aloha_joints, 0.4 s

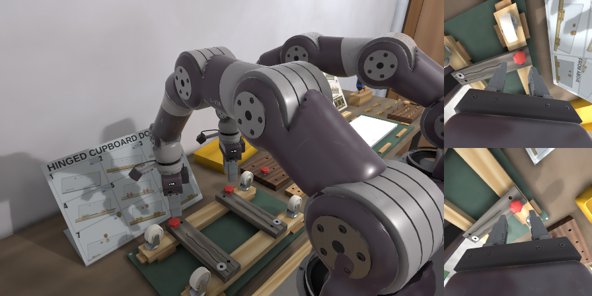R joints -9 58 21 57 0 44 128, 568 -107 122, 0 0 -100, 87 -50 0, 46. L joints -8 58 19 61 0 42 -111, 562 118 122, 0 0 -100, 87 -50 0, 46. Torso joints 843. Base. Camera 4 449 636, 65 -60 -47, -69 -72 -3
[-0.148, 1.004, 0.336, 1.057, 0.000, 0.741, -1.944, 0.49, -0.152, 1.010, 0.362, 0.997, 0.003, 0.766, 2.241, 0.49, 0.843, 0.000, 0.000, 0.000]

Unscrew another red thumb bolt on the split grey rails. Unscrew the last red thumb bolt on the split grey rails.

[-0.147, 1.003, 0.337, 1.058, 0.000, 0.740, -1.945, 0.49, -0.152, 1.010, 0.362, 0.997, 0.003, 0.765, 2.242, 0.49, 0.843, -0.003, 0.011, 0.000]
